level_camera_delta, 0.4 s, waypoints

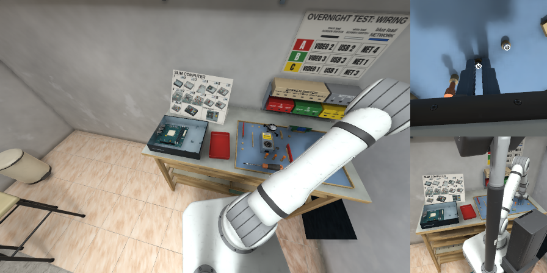R 607 659 378, 0 100 -1, 74 0 -67, 8. Base. Camera 1536, 0 76 65, 100 0 0

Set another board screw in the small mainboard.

R500491500500500500492 B500500500
